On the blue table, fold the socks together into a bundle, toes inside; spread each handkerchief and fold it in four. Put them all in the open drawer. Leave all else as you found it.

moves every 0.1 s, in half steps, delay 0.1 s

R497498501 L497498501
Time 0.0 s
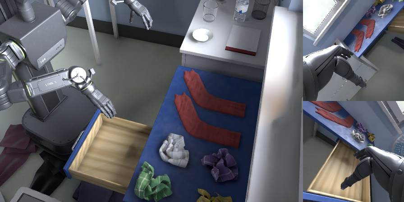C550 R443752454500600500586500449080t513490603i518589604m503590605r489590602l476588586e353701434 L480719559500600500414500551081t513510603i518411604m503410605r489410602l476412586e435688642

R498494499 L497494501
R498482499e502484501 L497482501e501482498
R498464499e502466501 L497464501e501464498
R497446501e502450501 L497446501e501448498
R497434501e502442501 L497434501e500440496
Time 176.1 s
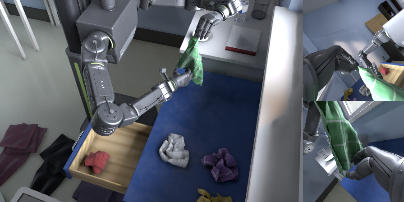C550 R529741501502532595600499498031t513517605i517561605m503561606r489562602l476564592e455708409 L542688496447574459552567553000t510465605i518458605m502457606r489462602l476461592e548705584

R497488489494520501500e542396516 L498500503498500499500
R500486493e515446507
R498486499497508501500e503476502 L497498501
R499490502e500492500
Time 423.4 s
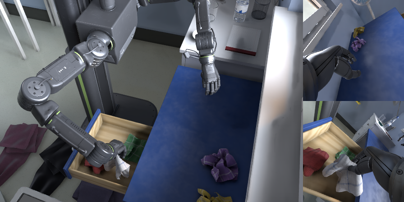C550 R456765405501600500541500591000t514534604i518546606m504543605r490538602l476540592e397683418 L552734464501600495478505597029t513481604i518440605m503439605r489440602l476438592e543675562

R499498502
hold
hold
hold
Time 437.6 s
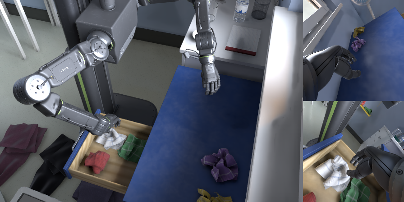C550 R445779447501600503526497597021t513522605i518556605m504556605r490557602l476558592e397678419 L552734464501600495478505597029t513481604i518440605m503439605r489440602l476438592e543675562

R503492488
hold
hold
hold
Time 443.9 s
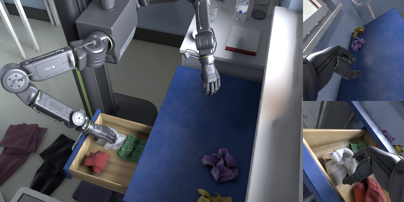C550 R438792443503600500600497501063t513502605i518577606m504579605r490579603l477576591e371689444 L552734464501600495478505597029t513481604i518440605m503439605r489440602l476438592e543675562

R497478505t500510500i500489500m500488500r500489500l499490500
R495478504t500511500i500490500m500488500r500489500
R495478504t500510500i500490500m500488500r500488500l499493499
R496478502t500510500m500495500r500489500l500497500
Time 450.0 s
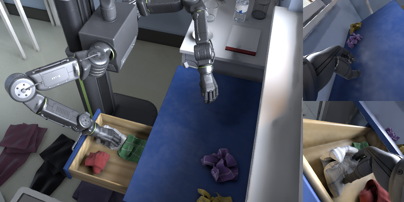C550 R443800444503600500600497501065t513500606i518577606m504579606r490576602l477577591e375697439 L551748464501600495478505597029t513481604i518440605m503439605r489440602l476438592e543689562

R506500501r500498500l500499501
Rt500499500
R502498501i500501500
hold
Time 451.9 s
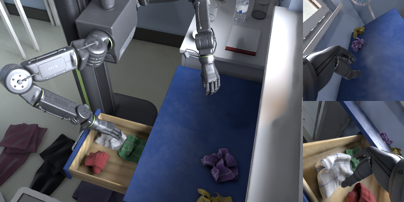C550 R444786444503600500600497501079t512493604i518584606m504586606r490586603l476585587e377682436 L551734464501600495478505597029t513481604i518440605m503439605r489440602l476438592e543675562

hold
hold
R499498502500492500500t500506501i500498500m500497500r500497500l500484505
R498496499500484500500t500511501i500493500m500491500r500492500l500479505
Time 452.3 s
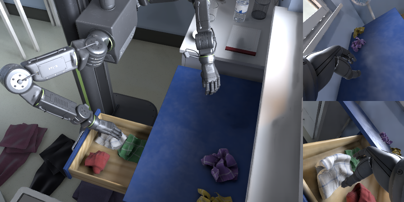C550 R444785444503600500600497501080t512493604i518585605m504586606r490586603l476585587e377682436 L551734464501600495478505597029t513481604i518440605m503439605r489440602l476438592e543675562

R497494498500474500500t500513500i500490500m500489500r500489500l501478504
R497492498499466497500t500510500i500490500m500489500r500489500l501486501
R497492498499460497500t500509500i500490500m500488500r500489500l500496500
R497494498499458497500t500511500i500490500m500488500r500489500l500496500e501504498
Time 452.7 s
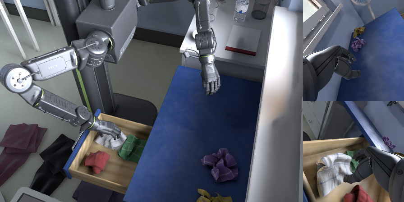C550 R444785443504600501599496513057t513505605i518576606m504575606r490575602l477562592e377681436 L551734464501600495478505597029t513481604i518440605m503439605r489440602l476438592e543675562

R498494499501458498500t500511500i500490500m500488500r500489500
R498496499501458498500t500510500i500489500m500488500r500488500
R500496500500458500500t500509500i500491500m500494500r500494500
R498496499500456500500t500504500i500493500m500495500r500494500
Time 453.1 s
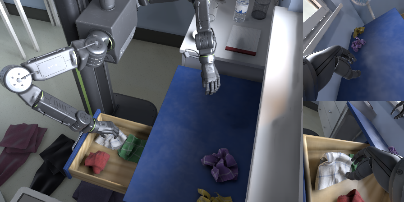C550 R444784443505600502593495537032t513517605i518563606m504561606r490562603l477558592e377682436 L551734464501600495478505597029t513481604i518440605m503439605r489440602l476438592e543675562

R497496501500456500500t500502499i500497499m500498499
R497498501500458500500t501507498i500495499m500496499
R499498502500458500500t500502500i500498500m500499500
R499500502500458500500t500507498i500496499m500498499
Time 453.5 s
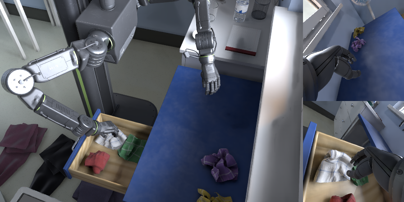C550 R444784443504600503581495558021t513522604i517556605m504556605r490556603l477558592e379683433 L551734464501600495478505597029t513481604i518440605m503439605r489440602l476438592e543675562

R499500502500458500500t501512496i500493498m500497499
R498502503500458500500t500498500i500501500m500501500
R498502503500458500500
R498502503500458500500m500502501
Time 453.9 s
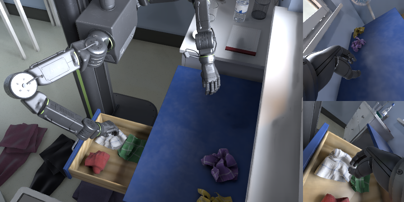C550 R444784443503600504565495576007t513532602i518551604m504553604r490556603l477558592e383685429 L551734464501600495478505597029t513481604i518440605m503439605r489440602l476438592e543675562

R498504503500458500500
R498504503500458500500
R497504505500464500500
R498502503500472500500
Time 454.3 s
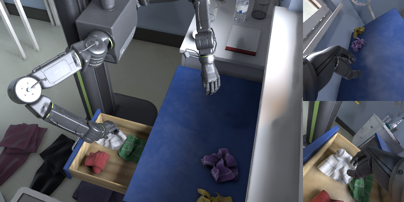C550 R443785443502600505545495589019t513523604i518555605m504555605r490556603l477558592e387686425 L551734464501600495478505597029t513481604i518440605m503439605r489440602l476438592e543675562

hold
hold
hold
hold
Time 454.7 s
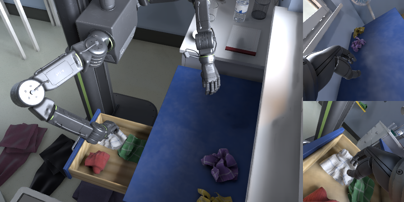C550 R443785443502600505534494594019t513523604i518555605m504555605r490556603l477558592e389687423 L551734464501600495478505597029t513481604i518440605m503439605r489440602l476438592e543675562

R493506503500498500500
R490514505503498499500
R487526506506498499500 L499498502
R486532508507500497500
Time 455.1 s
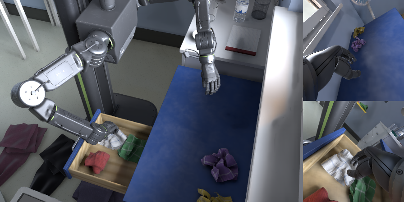C550 R442786444502600506533494594019t513523604i518555605m504555605r490556603l477558592e389687422 L551734464501600495478505597029t513481604i518440605m503439605r489440602l476438592e543675562

R486538508
R487542506504500498500
R490544505
R493542503e536518475
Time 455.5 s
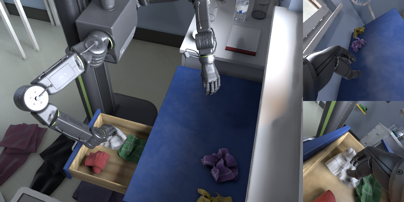C550 R440793445503600509533490594019t513523604i518555605m504555605r490556603l477558592e392691420 L551734464501600495478505597029t513481604i518440605m503439605r489440602l476438592e543675562

R495536504e536512475
R498526503
R499516502
hold
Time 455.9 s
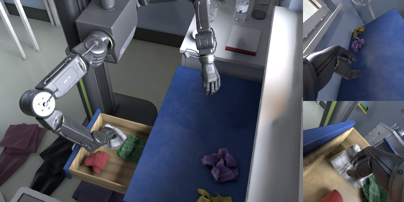C550 R440799445503599510532490594019t513523604i518555605m504555605r490556603l477558592e397693417 L552734464501600495478505597029t513481604i518440605m503439605r489440602l476438592e543675562

R499502502
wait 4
Rt500500501
R499500502
hold
R499502502
hold
hold
hold
R500502504t500494500i500505500m500505500r500505500l500505500
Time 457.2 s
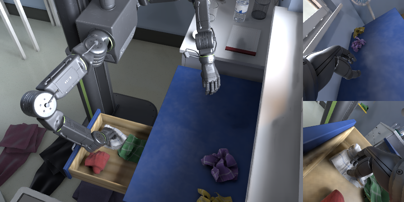C550 R440800445503600509532490594019t513524605i518555605m504555605r490556603l477558592e398694416 L551734464501600495478505597029t513481604i518440605m503439605r489440602l476438592e543675562

R500502507t500486499i500511500m500511500r500510500l500510500
R502502508499502502500t500478499i500515500m500516500r500512500l500515499
R504502509t500471498i500518500m500518500r500514500l500516498e514498492 Le500502500
R504502509497500501500t501466497i500518500m500518500r500517500l500515496
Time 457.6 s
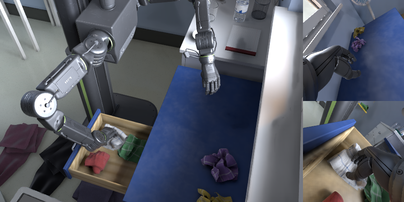C550 R440800446503600509533491594041t512514604i518567605m504567605r490566603l477570592e398694416 L551734464501600495478505597029t513481604i518440605m503439605r489440602l476438592e543675562

R504502509497500501500t501470495m500514500r500515499l500510497
R502504508t501477494i500509499m500511499r500510499
R501502510i500503500m500505500
R501500510497500501500t500497499i500501500m500501500l500501500
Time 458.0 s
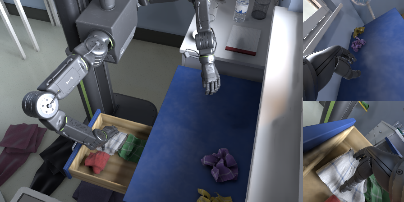C550 R441800447502600507533492594080t513481600i518583605m504584605r490582602l477583589e400693415 L551734464501600496478505597029t513481604i518440605m503439605r489440602l476438592e543675562

R503498511t500515506i500495501m500497501r500496500l500498501
R503498511t500527508i500491501m500494500r500494500l500496502
R503498511497500501500t500534506i500487501m500493500r500495500
R501500510t500530504
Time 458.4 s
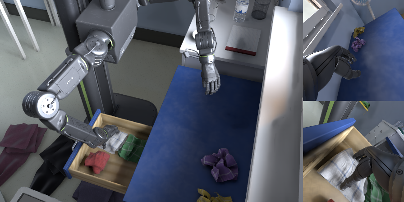C550 R441800448502600506533494594075t513492604i518578606m504581606r490578602l477580590e400693415 L551734464501600495478505597029t513481604i518440605m503439605r489440602l476438592e543675562

R503502511t501521501m500497500r500498500l500498501
R503504511500500500500t501509500i500499500r500497500l500497501
R503504511500500500500t501501499i500502500r500497500
R503504511t501497499i500503499r500497500l500497501
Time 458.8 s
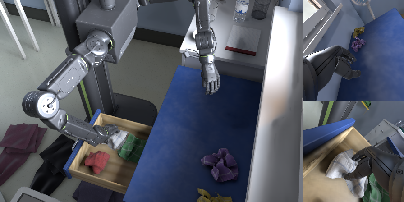C550 R441800450501600504533496594052t512509606i518570606m504577605r490576602l477577591e401693415 L551734464501600495478505597029t513481604i518440605m503439605r489440602l476438592e543675562

R503504511t501497499i500503499
R503502511r500497500l500498500
Rt501499500m500499500r500497500l500497500
R502502508r500497500
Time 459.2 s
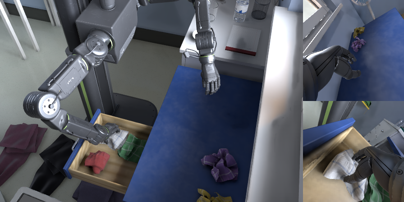C550 R442800451501600504533496594059t511504605i518574606m504577605r490573602l477574592e401693414 L551734464501600495478505597029t513481604i518440605m503439605r489440602l476438592e543675562

Rt501501500
Rt501501500
hold
R499500502t501502500
hold
R500494500i500501500
R498480499
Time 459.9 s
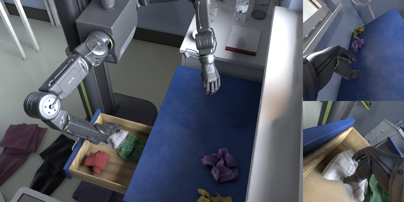C550 R442800452501600504533496594061t512501604i518574605m504576605r490570602l476572592e402693414 L551734464501600495478505597029t513481604i518440605m503439605r489440602l476438592e543675562

R498462499
R498444496l500499500
R500434493t500498500i500504500m500502500r500508500l500505499
R503428488t500493500i500508500m500507500r500513500l501509498
